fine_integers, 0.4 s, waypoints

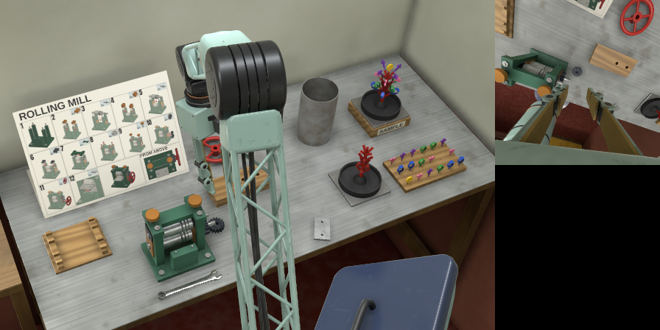R -159 -625 192, -5 24 -97, -98 -21 0, 51. Base. Camera 411 469 1611, -34 -58 -74, -88 47 4
-15918,-62479,19221,-23123,18629,2882,5070,0,0,0

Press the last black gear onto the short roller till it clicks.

-16032,-63201,16496,-17373,20323,4897,5068,4,-3,-1
